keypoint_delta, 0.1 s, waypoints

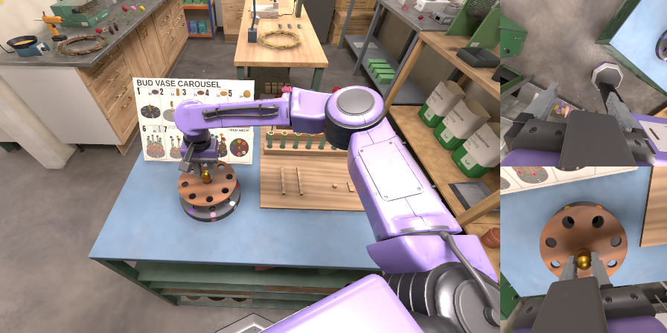R -135 516 411, -1 100 -1, 100 1 -1, 29. L -543 193 49, 0 100 0, 92 0 38, 94. Base. Head -23 50. Camera 635, 0 76 65, 100 0 0

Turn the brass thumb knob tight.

R500502500529500500471500500 L500500501 B500500500 E503499
